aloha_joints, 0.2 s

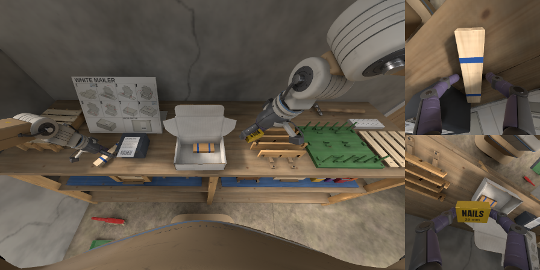R joints 109 31 -88 126 -84 3 71, 371 -167 271, 27 13 -96, -43 90 0, 56, tips 0 -36 146, 0 36 146. L joints 77 57 -111 68 -40 10 -16, 446 474 17, 25 -16 -96, 53 85 0, 51, tips 0 34 146, 0 -34 147. Torso joints 558. Base. Head 0 52. Camera 93 1 620, 61 0 -79, 0 -100 0
[1.336, 0.998, -1.943, 1.179, -0.696, 0.178, -0.285, 0.41, 0.000, 0.034, 0.146, 0.000, -0.034, 0.147, 1.902, 0.545, -1.543, 2.202, -1.461, 0.050, 1.240, 0.44, 0.000, -0.036, 0.146, 0.000, 0.036, 0.146, 0.558, 0.000, 0.000, 0.000, -0.001, 0.909]

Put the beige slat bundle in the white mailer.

[1.334, 0.998, -1.943, 1.179, -0.694, 0.176, -0.284, 0.33, 0.000, 0.029, 0.146, 0.000, -0.029, 0.147, 1.902, 0.545, -1.543, 2.202, -1.461, 0.050, 1.240, 0.32, 0.000, -0.030, 0.145, 0.000, 0.028, 0.145, 0.558, 0.000, 0.000, 0.000, -0.001, 0.909]
